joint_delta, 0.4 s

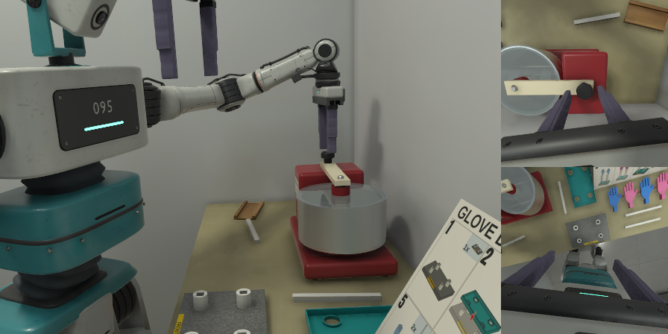R joints 152 0 -103 75 -27 97 -108, 300 56 1285, 0 0 -100, 0 -100 0, 128. L joints 83 78 -61 75 83 -111 -154, 409 584 1061, 0 0 -100, -51 86 0, 58. Torso joints 390. Base. Camera 685 -613 1281, -38 90 -22, 92 38 -5

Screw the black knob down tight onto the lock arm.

R500500501498500501500500 L547500493521508457522535 T499 B500500500
